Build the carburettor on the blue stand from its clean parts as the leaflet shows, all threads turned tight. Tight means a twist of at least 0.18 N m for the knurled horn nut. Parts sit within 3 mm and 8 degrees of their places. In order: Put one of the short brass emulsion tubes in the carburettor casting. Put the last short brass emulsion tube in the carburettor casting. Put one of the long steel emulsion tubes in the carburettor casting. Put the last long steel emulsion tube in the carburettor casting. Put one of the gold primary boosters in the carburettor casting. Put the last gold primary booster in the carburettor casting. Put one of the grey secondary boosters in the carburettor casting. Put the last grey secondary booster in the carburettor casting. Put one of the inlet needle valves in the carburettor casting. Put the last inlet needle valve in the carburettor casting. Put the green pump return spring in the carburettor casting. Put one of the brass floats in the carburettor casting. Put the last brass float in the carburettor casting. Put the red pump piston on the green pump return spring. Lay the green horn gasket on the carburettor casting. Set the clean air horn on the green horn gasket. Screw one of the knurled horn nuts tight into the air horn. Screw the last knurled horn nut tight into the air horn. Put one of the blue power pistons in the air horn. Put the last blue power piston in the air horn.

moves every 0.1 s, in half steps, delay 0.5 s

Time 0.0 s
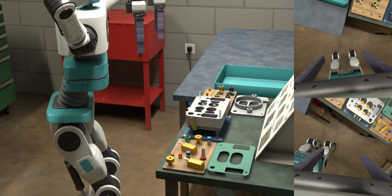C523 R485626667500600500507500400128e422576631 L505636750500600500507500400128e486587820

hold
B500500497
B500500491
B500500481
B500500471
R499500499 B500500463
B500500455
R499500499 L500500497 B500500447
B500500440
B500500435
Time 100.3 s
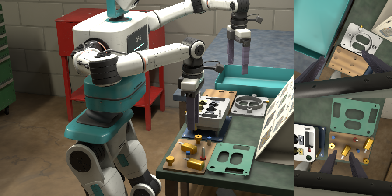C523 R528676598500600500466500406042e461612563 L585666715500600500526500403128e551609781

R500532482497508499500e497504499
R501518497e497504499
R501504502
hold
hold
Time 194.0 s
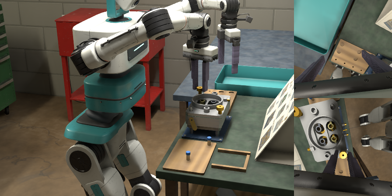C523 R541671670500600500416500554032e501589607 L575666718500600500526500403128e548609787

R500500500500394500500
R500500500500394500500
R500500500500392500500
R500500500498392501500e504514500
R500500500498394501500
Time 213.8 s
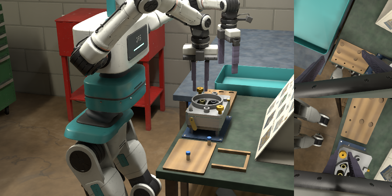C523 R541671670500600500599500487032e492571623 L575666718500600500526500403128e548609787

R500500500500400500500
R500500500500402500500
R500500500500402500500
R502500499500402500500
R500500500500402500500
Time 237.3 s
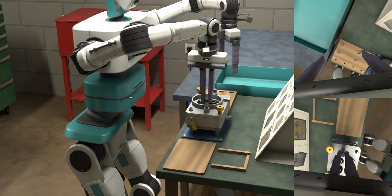C523 R543666629500600500405500532013e485595582 L575666718500600500526500403128e548609787

R500512500
R500512500e499496503
R500510500e499496503
R500510500
R500508500
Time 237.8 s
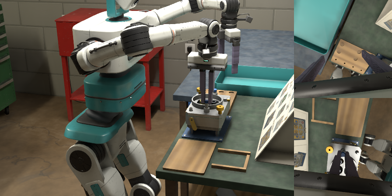C523 R543667629500600500405499532013e485595582 L575666718500600500526500403128e548609787

R500504500
hold
hold
R500502500500500500510
R500502500500500500509
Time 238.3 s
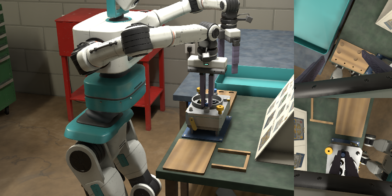C523 R543670629500600500405500532013e485595582 L575666718500600500526500403128e548609787

hold
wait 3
R500492500
R500480500
R491470491500500500540
R477460476500500500540
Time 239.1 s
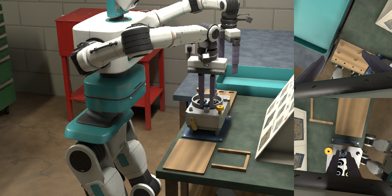C523 R543671629500600500405500532022e485596582 L575666718500600500526500403128e548609787

R460458462500500500540
R448460450500500500540
R440464445500500500540
R437468442498500501540
R440472443498500501540e429504467
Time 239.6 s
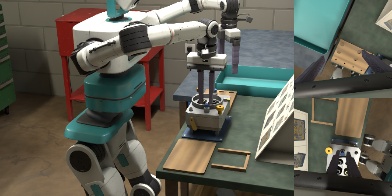C523 R541666628500600500405500532022e484594581 L575666718500600500526500403128e548609787

R441474447499500503538e432506472
R450480456e443510477
R468488469e463508485
R485494483
R495498494
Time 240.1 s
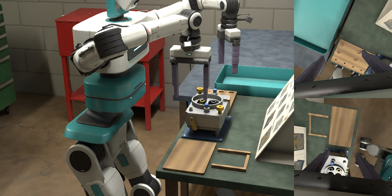C523 R526655614501600500405501532101e467594571 L575666718500600500526500403128e548609787

hold
R500500500
hold
hold
hold
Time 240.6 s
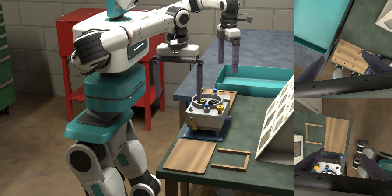C523 R516652605500600500405500532128e453596566 L575666718500600500526500403128e548609787

hold
hold
hold
hold
hold
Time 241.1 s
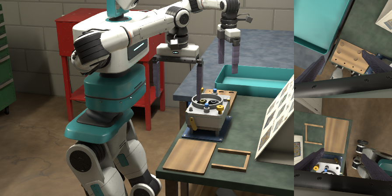C523 R516652605499600500405500532128e453596566 L575666718500600500526500403128e548609787

hold
hold
hold
hold
hold
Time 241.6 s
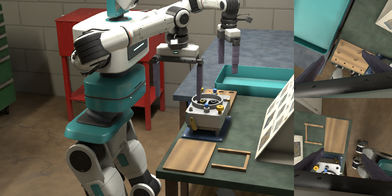C523 R516652605499600500405500532128e453596566 L575666718500600500526500403128e548609787

done
